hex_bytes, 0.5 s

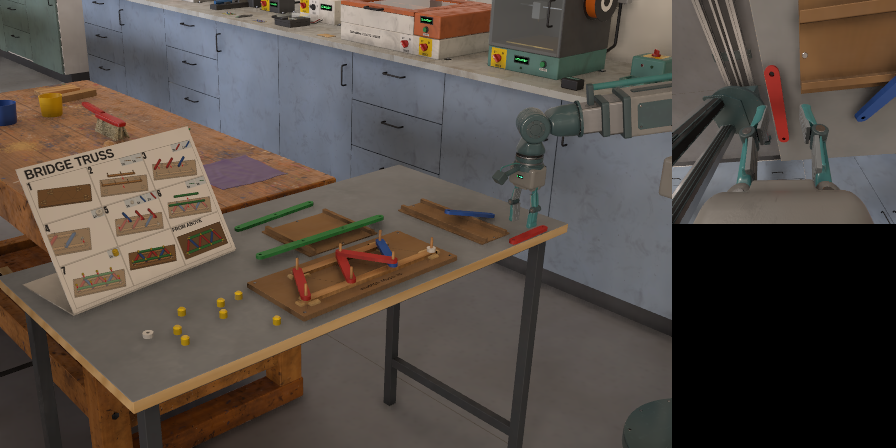R 452 742 1839, 0 100 0, -60 0 80, 40. Base. Camera 790, 0 38 92, 100 -1 0

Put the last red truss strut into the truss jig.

7AE7D38377FB80A7A7953800800800
